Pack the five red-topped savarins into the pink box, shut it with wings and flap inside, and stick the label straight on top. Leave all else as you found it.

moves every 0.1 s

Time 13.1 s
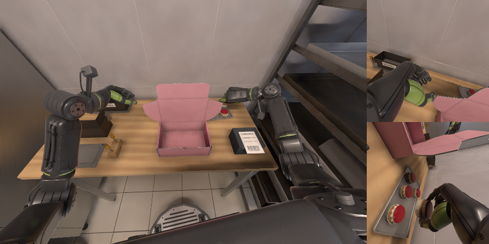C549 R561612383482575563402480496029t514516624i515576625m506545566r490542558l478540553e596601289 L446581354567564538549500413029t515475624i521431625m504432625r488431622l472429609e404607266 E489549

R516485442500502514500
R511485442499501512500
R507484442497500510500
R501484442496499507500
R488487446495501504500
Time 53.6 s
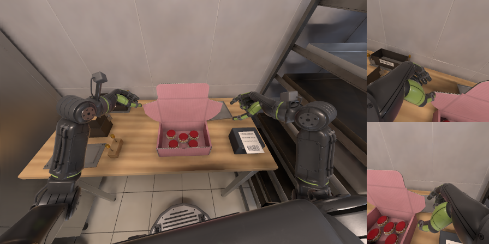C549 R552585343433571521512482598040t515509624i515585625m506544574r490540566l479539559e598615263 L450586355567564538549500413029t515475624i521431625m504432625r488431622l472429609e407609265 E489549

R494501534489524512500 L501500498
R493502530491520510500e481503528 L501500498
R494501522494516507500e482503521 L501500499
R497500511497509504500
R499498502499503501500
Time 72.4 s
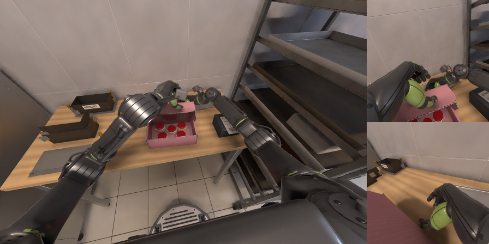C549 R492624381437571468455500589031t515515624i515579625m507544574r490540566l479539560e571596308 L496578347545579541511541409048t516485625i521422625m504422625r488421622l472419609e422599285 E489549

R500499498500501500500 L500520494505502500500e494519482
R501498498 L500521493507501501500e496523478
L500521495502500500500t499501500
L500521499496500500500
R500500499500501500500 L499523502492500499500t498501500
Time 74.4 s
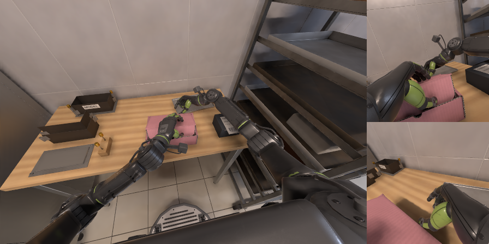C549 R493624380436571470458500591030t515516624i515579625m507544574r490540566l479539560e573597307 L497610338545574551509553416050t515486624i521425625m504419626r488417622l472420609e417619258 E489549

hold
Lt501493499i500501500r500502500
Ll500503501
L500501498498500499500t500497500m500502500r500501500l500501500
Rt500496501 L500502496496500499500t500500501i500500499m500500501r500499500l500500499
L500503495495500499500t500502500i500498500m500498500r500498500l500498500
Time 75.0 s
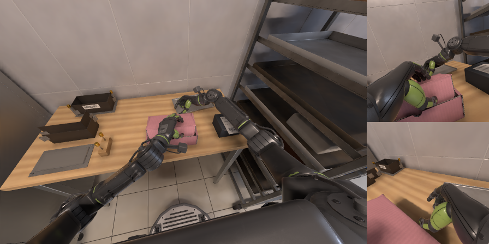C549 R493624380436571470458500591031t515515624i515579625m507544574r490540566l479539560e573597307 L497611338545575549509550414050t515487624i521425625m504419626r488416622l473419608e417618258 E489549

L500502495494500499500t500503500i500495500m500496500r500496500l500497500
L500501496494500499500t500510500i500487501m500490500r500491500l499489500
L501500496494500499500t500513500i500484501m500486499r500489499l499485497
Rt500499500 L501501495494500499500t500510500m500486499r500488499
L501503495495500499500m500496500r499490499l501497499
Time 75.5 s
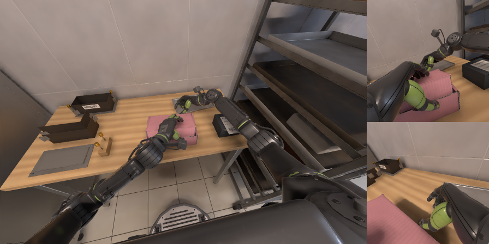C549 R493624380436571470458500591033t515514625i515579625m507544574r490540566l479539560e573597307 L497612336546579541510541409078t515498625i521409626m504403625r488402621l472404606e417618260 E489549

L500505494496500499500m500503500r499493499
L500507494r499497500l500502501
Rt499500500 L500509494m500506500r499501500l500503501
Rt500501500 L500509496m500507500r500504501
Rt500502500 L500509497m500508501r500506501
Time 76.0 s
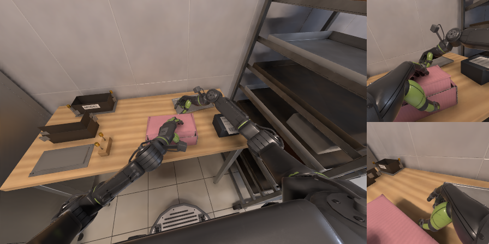C549 R493624380436571470458500591033t515514625i515579625m507544574r490540566l479539560e573597307 L497615334546580538510538408080t515500625i521407626m504403625r487397621l473406607e417619258 E489549

L500509497l499500500
L500509497m500506500
L500509498r500503500l498499500e498500498
L500508498m499505500l499497499
Lm499504500r501503501
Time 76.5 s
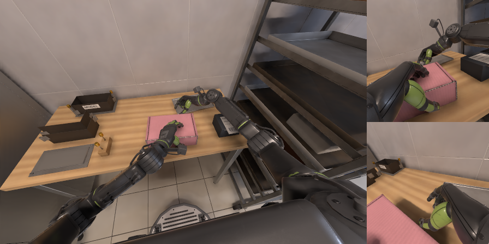C549 R493624380436571471458500591032t515515625i515579625m507544574r490540566l479539560e573597307 L497619333547580538510538408078t515500625i521407626m505408625r487400621l472407608e416620256 E489549

hold
Lr500503501
Lm499502500
R499495501t500505500i500495501 L500497499t500496500i500504500m500506500r500505500l500504502
R499490505 L500492499m500505500
R505481502505502501500t500505499i501495500 L498483499499502502500t500496500m500505500r500505500
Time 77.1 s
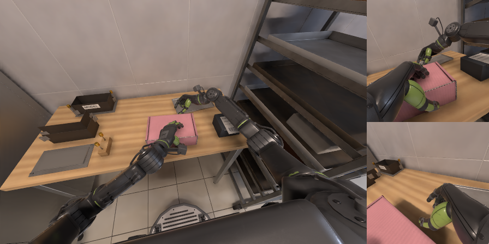C549 R493622381436571470458500591027t515518625i515576626m507544574r490540566l479539560e573596308 L498619333546580538510538408071t515497625i521410626m504413625r488405622l472409608e417619256 E489549

R515470492513507502500t500505499i501495499 L494474501498504505500t500496500i500504500m500505500r500505500l500507501
R525463479520510503500t500510498i501489498m500500497r500501498l500500498 L489473503497508509500t500496500m500505500
R530462470524512505500t500501500i500497500m500499500r500501500l500499500 L484478505495512514500t500496500i500504500m500505500r500505500l500505500
R531464466525512505500t500505499i500494499m500500498r500500499l500500499e545514454 L479482506494515517500t500496500i500504500m500505500r499505500l500504500
R531466464525512505500t500495501i500505501m500500502r500500502l500500501 L477485507493516518500t500496500i500504500m500505500r499505500l500504500
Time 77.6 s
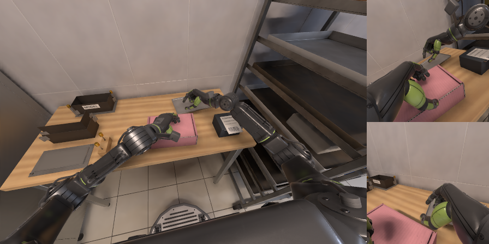C549 R505605373430571509476465591016t515525624i516568625m507543573r490541565l479539559e594601292 L490608335535590525487531406060t515492625i521415626m504420625r488412622l473417609e408606270 E489549

R533471463525512503500 L476486507493516519500t500496500i500504500m500505500r500505500l500505500
R536477462525513501500t500496501r500500501 L477487507494516519500t500496500i500505500m500505500r500505500l500504500
R539485463523514498500i499502500 L479487507495517518500t500496500m500505500r500505500l500504500
R541495463520514496500 L480489508496517518500t500496500i500505500m500505500r500505500l500504500
R541504465517513494500 L481491509498518517500t500496500i500505500m500505500r500505500l500504500
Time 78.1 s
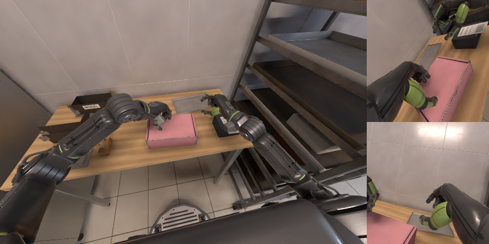C549 R526594356439558554496429571021t515521624i515572625m507544575r490540566l478539559e604611259 L477601340507599509452511413047t515486625i521422626m504428625r487419622l473423609e401587282 E489549

R541512468513512492500 L482494510499519516500t500496500i500506500m500505500r500505500l500504500
R540517470511512490500 L485498511502520515500t500495500i500506500m500505500r500505500l500504500
R539519471510512490500 L487501513505521513500t500495500i500506500m500505500r500505500l500505500
R539520472509512490500 L490504514508521510500t500495500i500506500m500505500r500505500l500505500
R539521472508513490500 L493507514510521507500t500495500i500506500m500505500r500505500l500505500
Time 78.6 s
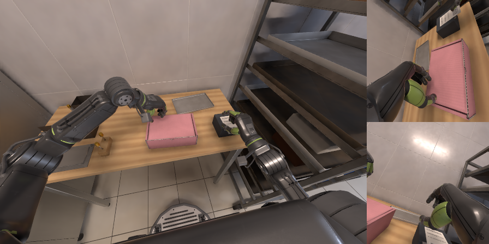C549 R549602340462553576496417555022t515521624i515572625m507544575r490540566l478539559e599612223 L469601347486598516422499437032t515480625i521431626m504435625r487427622l473430609e399579285 E489549

R539522472508513490500 L494509514511522506500t500495500i500506500m500505500r500505500l500505500
R539523473509512490500 L495511514512522505500t500495500i500506500m500505500r500505500l500505500
R530523482507510492500 L496510513511519504500t500495500i500506500m500505500r500505500l500505500
R515520496503506495500 L497508510509515504500t500495500i500507500m500505500r500505500l500505500
R505514504 L498504507506510502500t500494500i500507500m500505500r500505500l500505500
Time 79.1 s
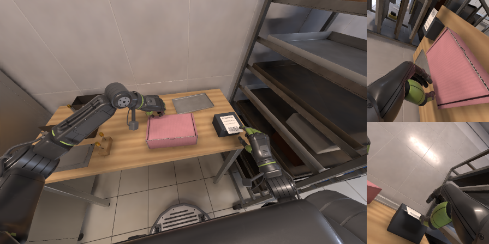C549 R565613330484547587491412546022t515521624i515572625m507544575r490540566l478539559e586611204 L467606356487591540405500468016t516473625i521440626m504443625r487435622l473438609e398581283 E489549

L499502504502505501500t499494500i500507500m500505500r500505500l500505500
Lt499494500i500507500m500505500r500505500l500505500
R500500499 Lt500494500r500506500l500505500
Lt500494500r500506500l500505500
Lt500494500r500506500
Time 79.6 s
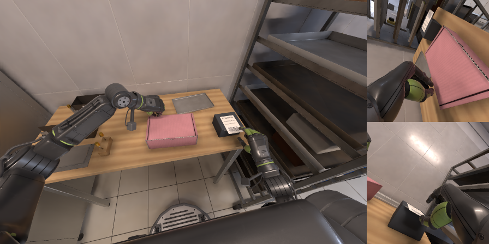C549 R566615331484547587491412546022t515521624i515572625m507544575r490540566l478539559e585612204 L467607357488590542404500472000t515464625i521449626m504449626r487443622l473446609e397581282 E489549

Rt500506500i500495500 Lt500494500r500506500
R500502503 Lt500496499i500502499m500501499
R500505506i500495500 Lt501490496i499506497m500503498
R500509510t500504500i500495500 Lt502483493i499510496m500505498
R499511512t500504500i500495500 Lt502486495i499508497m500503499
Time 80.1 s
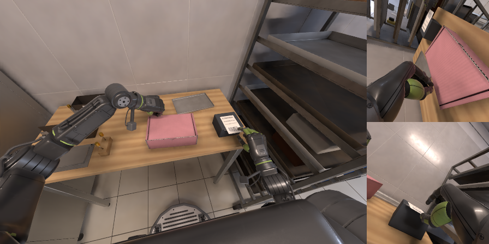C549 R566617334484547587491412546013t515527624i515567625m507544575r490540566l478539559e585613207 L467607356488590542404500472000t515458624i521449625m504451624r487449622l473447609e398581283 E489549

R499510512t500504500i501495500 Lt501497499i500503499m501500500
R499507511t500504500i501495500 Lt501499499i500503499m500499500
R498504509t500504500i501495500 Li500502499
R498503506t500504500i500495500
Rt499504500i500495500 Li500502499
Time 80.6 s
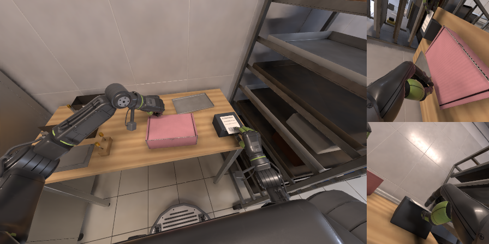C549 R565621340484547587491412546003t515534624i516559626m507544575r490540566l478539559e585617213 L467607356488590542404500472000t515459624i521449625m504450625r487449622l473447609e397581282 E489549

Rt499504500i500495500
Rt500505500i501495500
R500499499t500505500i501494500
Rt500505500i500499500
Rt500502499i500496499
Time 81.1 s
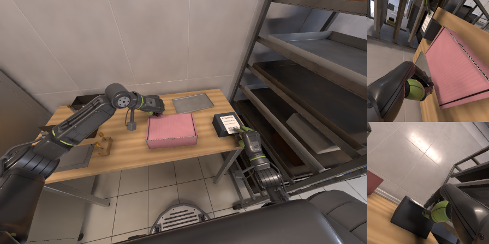C549 R565621340484547587491412546000t515538625i516555626m507544575r490540566l478539559e585617213 L467607357488590542404500472000t515459623i521449625m504450625r487449622l473447609e397581283 E489549

Rt501506497i501492497m500500498r500500499l500500499
Rt501509496i502487495m500500497r500500497l501500497
Rt501511496i502487495m500500497
Rm500500497r500500497 Lt501497500i499503499
Rm500500497r500500497l501500498
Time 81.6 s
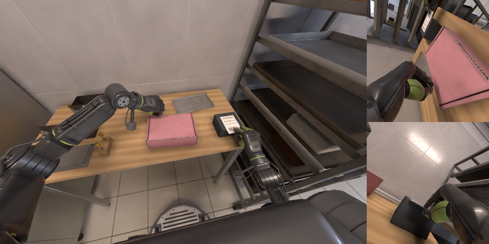C549 R565621340484547587491412546000t515540624i516554626m507544571r490540563l479539557e585617213 L467607356488590542404500472000t515459624i521449625m504450625r487449622l473447609e398581282 E489549

Rt501509497m500500497l501500498
Rm500500497r500500497l500500498
Rm500500497r500500497l500500498
Rm500500497l500500498e493503499
Rm500500497r500501497l500501498e489505499
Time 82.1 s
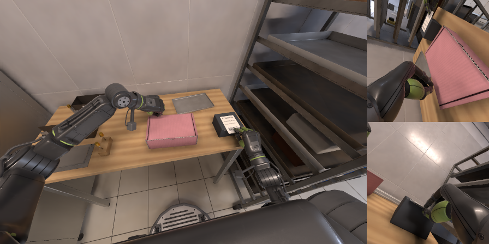C549 R565621340484547587491412546000t515541624i516554626m507544566r490540559l479539553e584618213 L467607356488590542404500472000t515459624i521449625m504450625r487449622l473447609e397581282 E489549

Re489504499
Rm500501497l500501499e490504499 Li500503499
Re490504499
Rr499501499l500501499e489504500
Re488504500
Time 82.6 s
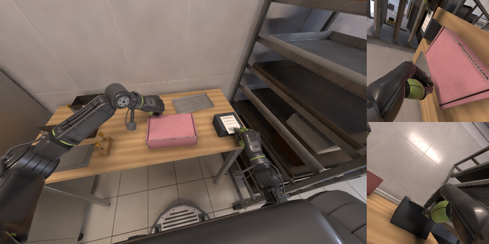C549 R565621340484547587492412546000t515541624i516554626m507545563r490541557l478541552e578620213 L467607356488590542404500472000t515459624i521449626m504450625r487449622l473447609e398581282 E489549

Re487505500
R500497499r500502499
R499492498
R500485497
R500476494500499500500
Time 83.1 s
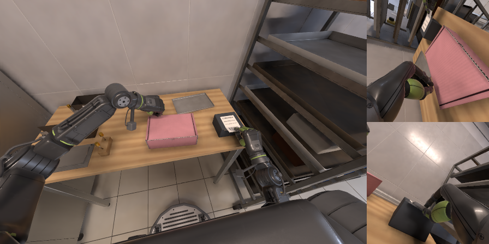C549 R565618340484547587492412546000t515541624i516552625m507545563r490543556l478541551e578620212 L467607356488590542404500472000t515459624i521449626m504450625r487449622l473447609e398581282 E489549

R500468491
R499463490
R492462491
R481465493500501500500
R467478499500502500500e521495519
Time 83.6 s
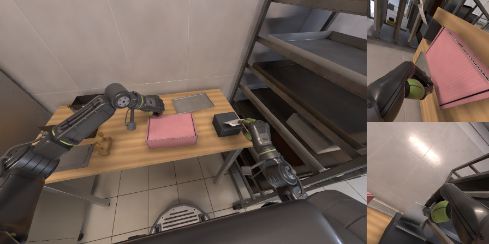C549 R562600336484547587492412546000t515541624i517552625m507545563r490543556l478541551e596610213 L467606357488590542404500472000t515459624i521449626m504450625r487449622l473447609e397581283 E489549

R455491504500502500500e503512529
R449497506500502500500e486524532
R447499505500502500500e474528531
R448498503500502500500e465528528
R448497502500502500500e458527525
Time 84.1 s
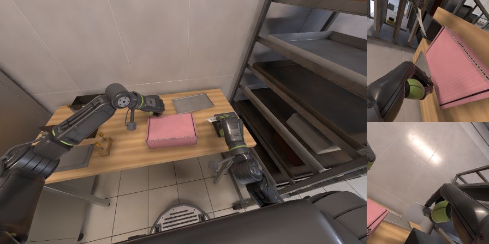C549 R536598339488547587494412547000t515541624i517552625m507545563r490543556l478541551e588621228 L467607356488590542404500472000t515459624i521449626m504450625r487449622l473447609e398581282 E489549

R448498503500502500500e452524522
R448499504500502500500e455519524
R448500505500502500500e465513532
R448500506e473508540
R449500506500501500500e474504544
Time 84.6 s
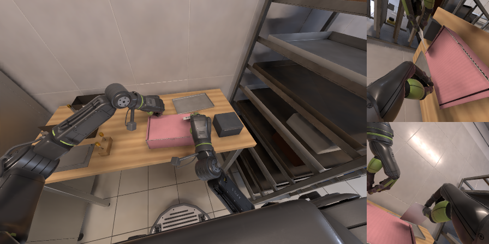C549 R507597342492547588495412547000t515541624i517552625m507545563r490543556l478541551e566630244 L467607356488590542404500472000t515459624i521449626m504450625r487449622l473447609e398581282 E489549

R450501505500502500500e474501544
R455507501e478498537
R464513497499501500500e482498521
R481520492e493500503
R495523489 Lt501497499
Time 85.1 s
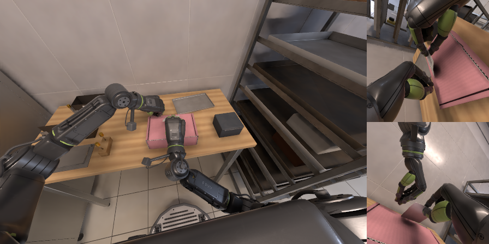C549 R487603342495547588497412547000t515541624i517552625m507545563r490543556l478541551e556630258 L467607356488590542404500472000t515459624i521449626m504450625r487449622l473447609e398581282 E489549

R502524490
R503520493
R502516495
R501511496
R500506497
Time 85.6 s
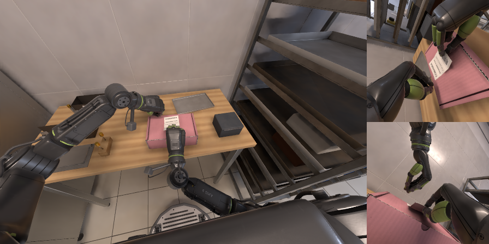C549 R487613339494547588496412547000t515541624i517552625m507545563r490543556l478541551e560631254 L467607356488590542404500472000t515459624i521449626m504450625r487449622l473447609e398581282 E489549

hold
hold
hold
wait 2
R502499500
hold
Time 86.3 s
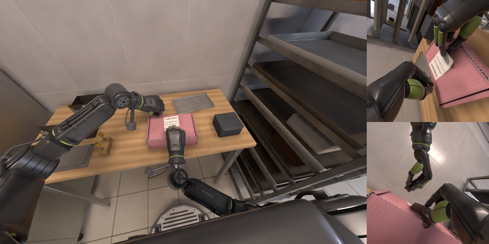C549 R487614339494547588496412547000t515541624i517552625m507545563r490543556l478541551e560631253 L467607356488590542404500472000t515459624i521449626m504450625r487449622l473447609e398581282 E489549

hold
hold
L507500499
L514501500
L521501501
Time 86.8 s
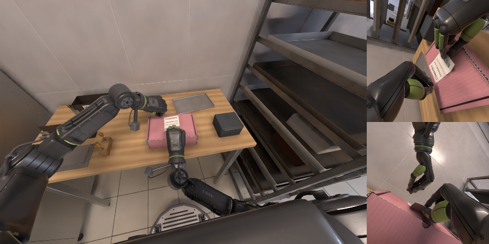C549 R487614339494547588496412547000t515541624i517552625m507545563r490543556l478541551e560631254 L471607357488590542404500472000t515459624i521449626m504450625r487449622l473447609e400581283 E489549

L526502502
L528503502
L526503502501500500500
L521505501
L514508500
